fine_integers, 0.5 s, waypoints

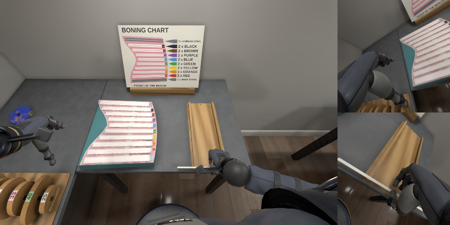R 294 -240 792, -10 3 -99, 97 -22 -10, 2, tips 17 35 107, 18 59 108, 6 44 74, -10 40 66, -21 39 60. L 401 268 1034, 0 0 -100, -100 0 0, 96, tips 15 12 123, 21 -106 124, 4 -106 125, -13 -107 122, -28 -104 102. Base. Head -13 53. Camera 122 -17 1468, 58 -13 -80, -22 -98 0
29391,-23956,79174,-23925,-19052,907,157,1732,3481,10661,1836,5918,10777,619,4359,7389,-1008,3988,6581,-2115,3892,5959,40073,26806,103376,22193,-22209,-11,9600,1504,1200,12308,2112,-10567,12423,400,-10621,12530,-1256,-10690,12154,-2816,-10437,10222,0,0,0,-2189,9316

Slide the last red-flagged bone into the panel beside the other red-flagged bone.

29277,-24273,78208,-23947,-19028,958,163,1735,3444,10666,1776,5946,10805,614,4363,7366,-1013,3980,6580,-2156,3871,5962,40111,26857,103347,22195,-22208,-16,9600,1503,1200,12308,2112,-10567,12423,400,-10621,12530,-1256,-10690,12155,-2816,-10437,10222,2,-3,3,-2167,9314
